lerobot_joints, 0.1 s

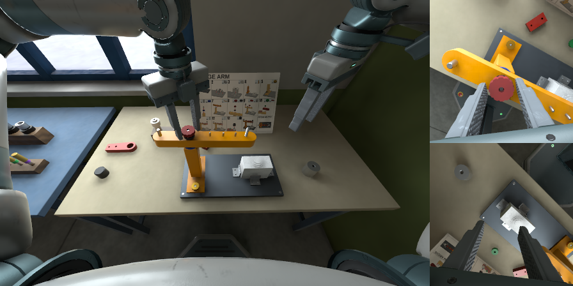R joints 112 51 -80 127 -62 103 -135, 429 -240 304, 0 0 -100, -58 82 0, 57. L joints 114 29 -87 124 115 -90 -46, 425 77 273, 0 0 -100, 61 -80 0, 47. Torso joints 653. Base. Head 0 50. Camera 132 -1 566, 64 0 -77, 0 -100 0
{"right_j1.pos": 111.9, "right_j2.pos": 51.2, "right_j3.pos": -79.8, "right_j4.pos": 126.8, "right_j5.pos": -62.2, "right_j6.pos": 103.0, "right_j7.pos": -135.1, "right_grip.pos": 44, "left_j1.pos": 113.8, "left_j2.pos": 28.5, "left_j3.pos": -87.1, "left_j4.pos": 124.5, "left_j5.pos": 115.0, "left_j6.pos": -89.8, "left_j7.pos": -46.2, "left_grip.pos": 37, "t1.pos": 653.0, "forward.pos": 0.0, "left.pos": 0.0, "turn_left.pos": 0.0, "pan.pos": 0.0, "tilt.pos": 49.9}

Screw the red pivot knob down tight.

{"right_j1.pos": 111.9, "right_j2.pos": 51.2, "right_j3.pos": -79.8, "right_j4.pos": 126.7, "right_j5.pos": -62.2, "right_j6.pos": 103.1, "right_j7.pos": -135.1, "right_grip.pos": 44, "left_j1.pos": 118.9, "left_j2.pos": 28.5, "left_j3.pos": -93.1, "left_j4.pos": 124.3, "left_j5.pos": 116.9, "left_j6.pos": -85.0, "left_j7.pos": -10.4, "left_grip.pos": 37, "t1.pos": 652.7, "forward.pos": 0.0, "left.pos": 0.0, "turn_left.pos": 0.0, "pan.pos": 0.0, "tilt.pos": 49.9}
